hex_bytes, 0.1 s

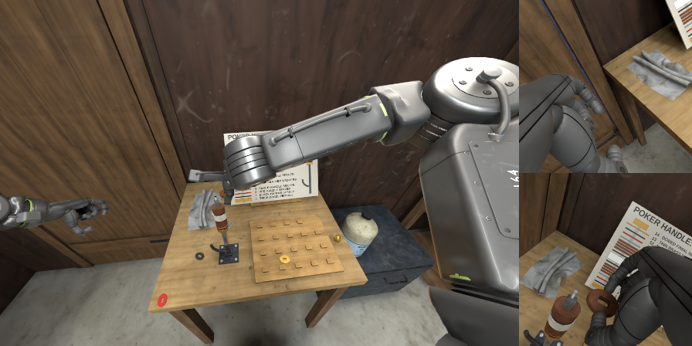R -83 318 312, -26 97 0, -11 -3 99, 13, tips 14 20 91, 15 54 92, 5 37 56, -8 35 50, -18 34 45. L -457 420 299, 34 94 -2, -5 0 -100, 25, tips 13 -13 91, 14 -65 92, 5 -36 62, -8 -33 56, -18 -33 50. Base. Camera 622, 0 62 78, 100 0 0

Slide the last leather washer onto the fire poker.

83380580E800800800DFA800800800800800800800800800800800800800800800800800800800800800AE8800800800800800800800800800800800800800800800800800800
